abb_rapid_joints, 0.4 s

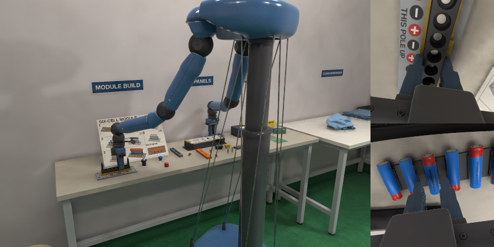R joints 32 16 65 0 -81 -14, 455 -452 47, 0 0 -100, -31 -95 0, 24. L joints 21 24 50 0 -75 46, 527 382 34, -1 -1 -100, 91 -40 0, 28. Torso joints 831. Base. Camera -651 1222 645, 62 -75 -25, -77 -63 -1
T_ROB_R: MoveAbsJ [32.3,15.7,65.4,0.2,-81.0,-14.3], vmax, fine, tool0;
T_ROB_R: g_MoveTo 24.1;
T_ROB_L: MoveAbsJ [20.6,24.2,50.0,0.2,-74.7,45.5], vmax, fine, tool0;
T_ROB_L: g_MoveTo 27.6;
Set_torso [830.7];
Set_base [0.0,0.0,0.0];

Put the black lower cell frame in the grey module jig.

T_ROB_R: MoveAbsJ [32.3,15.8,65.3,0.2,-80.9,-14.2], vmax, fine, tool0;
T_ROB_L: MoveAbsJ [20.6,24.5,48.9,0.2,-73.8,45.5], vmax, fine, tool0;
T_ROB_L: g_MoveTo 21.7;
Set_base [-0.1,0.0,0.0];
